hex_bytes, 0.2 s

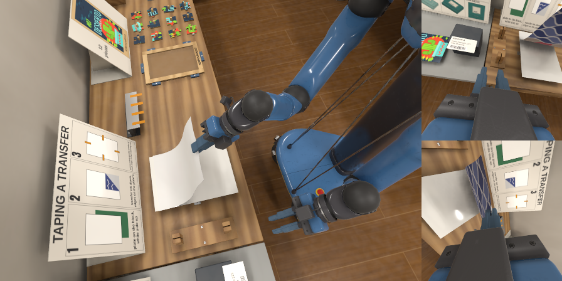R -77 651 315, -72 68 -15, -66 -74 -14, 2. L 140 725 110, -79 58 -18, -21 1 98, 24. Base. Camera 883, -5 89 46, 100 6 0

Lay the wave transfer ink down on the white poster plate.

7FC6048317C87FF7F8FFF800800800800800800BFC800800800
